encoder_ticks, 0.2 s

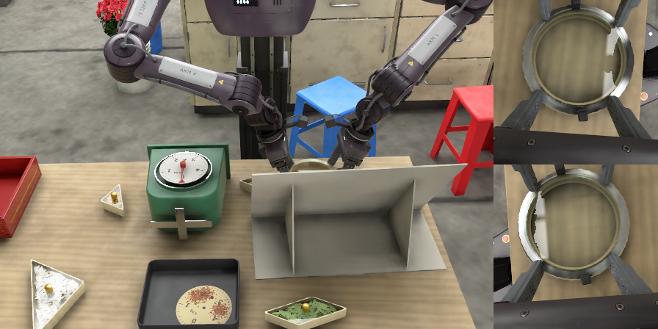R joints 62 19 -99 98 -53 -21 -114, 346 82 28, -1 37 -93, 100 4 0, 85. L joints 57 70 -95 115 -46 -8 -142, 341 199 28, 2 -37 -93, -100 -4 0, 85. Torso joints 791. Base. Camera 1430 39 921, -78 -5 -62, -4 100 -3
2758,2264,927,3163,1444,1809,746,85,2702,2839,964,3357,1525,1958,430,85,791,0,0,2048

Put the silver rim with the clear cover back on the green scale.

2757,2254,928,3155,1444,1809,747,85,2701,2830,965,3357,1524,1955,437,85,791,0,0,2048
